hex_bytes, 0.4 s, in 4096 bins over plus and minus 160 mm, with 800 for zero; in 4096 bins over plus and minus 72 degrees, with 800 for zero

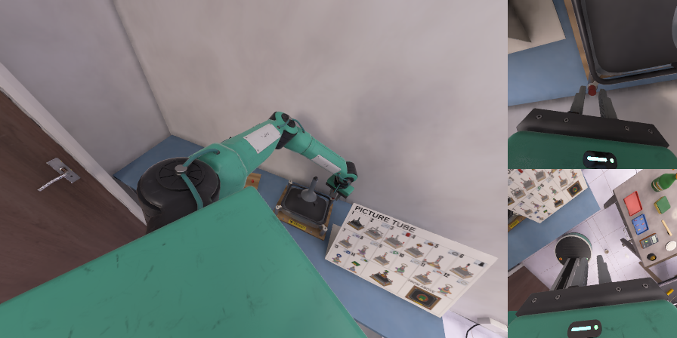R 491 304 -125, 1 100 0, 65 0 -76, 18. L 415 739 496, 12 99 9, -62 0 78, 26. Base. Head 59 47. Camera 843, 0 73 68, 100 0 0

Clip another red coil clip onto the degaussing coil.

804801802800800800D647B280260A800800800C3E800800800800800
